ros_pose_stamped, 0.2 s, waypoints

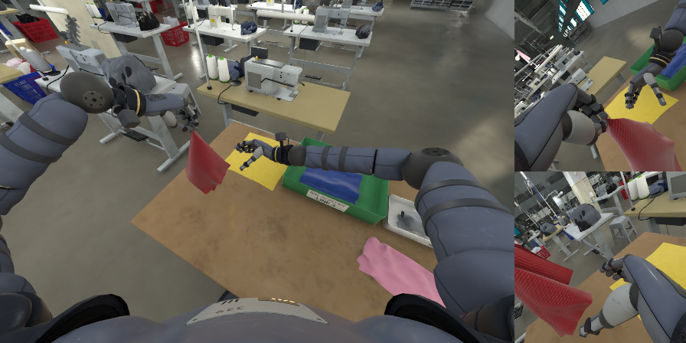R 574 64 182, -21 88 -42, 97 23 0, 94, tips 15 -8 124, 21 101 125, 4 102 125, -13 102 122, -27 100 104. L 541 199 342, 19 -20 -96, -68 68 -28, 0, tips 15 -45 122, 21 -58 125, 4 -56 123, -12 -55 122, -28 -57 109. Base. Head 0 52. Camera 125 0 666, 61 0 -79, 0 -100 0
right_pose: {position: {x: 0.5736, y: 0.0637, z: 0.1817}, orientation: {x: -0.522, y: -0.662, z: -0.334, w: 0.422}}
right_gripper: {position: 0.0939}
right_thumb: {thumb_x: 0.0153, thumb_y: -0.0075, thumb_z: 0.1244}
right_index: {index_x: 0.0212, index_y: 0.1010, index_z: 0.1252}
right_middle: {middle_x: 0.0041, middle_y: 0.1018, middle_z: 0.1251}
right_ring: {ring_x: -0.0127, ring_y: 0.1018, ring_z: 0.1217}
right_little: {little_x: -0.0275, little_y: 0.1005, little_z: 0.1042}
left_pose: {position: {x: 0.5412, y: 0.1989, z: 0.3416}, orientation: {x: -0.377, y: 0.916, z: -0.129, w: 0.052}}
left_gripper: {position: 0.0000}
left_thumb: {thumb_x: 0.0152, thumb_y: -0.0451, thumb_z: 0.1216}
left_index: {index_x: 0.0205, index_y: -0.0583, index_z: 0.1247}
left_middle: {middle_x: 0.0038, middle_y: -0.0565, middle_z: 0.1235}
left_ring: {ring_x: -0.0123, ring_y: -0.0545, ring_z: 0.1215}
left_little: {little_x: -0.0276, little_y: -0.0565, little_z: 0.1092}
base: {forward: 0.0000, left: 0.0000, turn_left: 0.000}
head: {pan: -0.002, tilt: 0.909}

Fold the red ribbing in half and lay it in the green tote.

right_pose: {position: {x: 0.5749, y: 0.0729, z: 0.1786}, orientation: {x: -0.507, y: -0.674, z: -0.324, w: 0.430}}
right_gripper: {position: 0.0918}
right_thumb: {thumb_x: 0.0152, thumb_y: -0.0046, thumb_z: 0.1248}
right_index: {index_x: 0.0212, index_y: 0.0990, index_z: 0.1256}
right_middle: {middle_x: 0.0041, middle_y: 0.1003, middle_z: 0.1251}
right_ring: {ring_x: -0.0127, ring_y: 0.1006, ring_z: 0.1217}
right_little: {little_x: -0.0276, little_y: 0.1001, little_z: 0.1051}
left_pose: {position: {x: 0.5411, y: 0.1993, z: 0.3417}, orientation: {x: -0.377, y: 0.916, z: -0.130, w: 0.052}}
left_thumb: {thumb_x: 0.0167, thumb_y: -0.0565, thumb_z: 0.1166}
left_index: {index_x: 0.0204, index_y: -0.0495, index_z: 0.1217}
left_middle: {middle_x: 0.0040, middle_y: -0.0549, middle_z: 0.1227}
left_ring: {ring_x: -0.0124, ring_y: -0.0552, ring_z: 0.1215}
left_little: {little_x: -0.0280, little_y: -0.0572, little_z: 0.1092}
